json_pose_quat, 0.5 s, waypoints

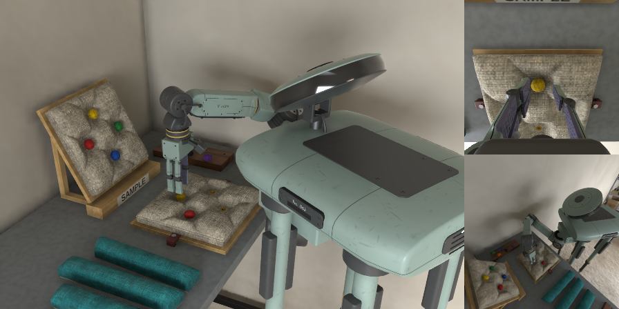R 525 145 78, 1 0 -100, 49 -87 0, 42. Base. Camera -578 744 816, 72 -51 -46, -58 -82 0
{"arm": {"position": [0.525, 0.145, 0.078], "rotation": [0.002, 0.967, 0.256, 0.003], "gripper": 0.042}, "base": [0.000, 0.000, 0.000]}

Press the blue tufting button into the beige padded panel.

{"arm": {"position": [0.692, 0.031, 0.094], "rotation": [0.001, 0.986, 0.169, 0.000], "gripper": 0.043}}
